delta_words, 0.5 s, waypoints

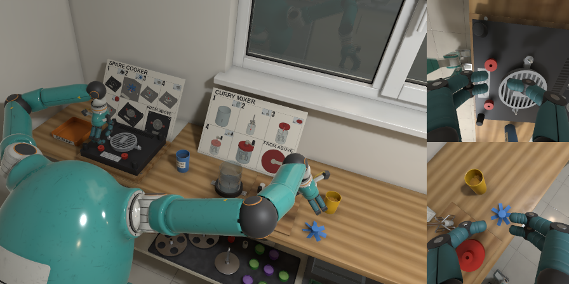R 398 894 803, 50 85 15, 28 0 -96, 35, tips 0 -26 129, 12 26 131, -12 26 131. L -404 941 1153, -1 100 -1, 35 1 94, 29, tips 0 23 129, 12 -22 131, -12 -23 131. Base. Camera 1043, 4 63 78, 100 -6 0

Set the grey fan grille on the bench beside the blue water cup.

R up 1 near 1 open 1t500500501i500500500m500500500 L right 35 up 10 away 20 cw 57 tipright 1 close 1t500499500i500500500m500500500 B500500500
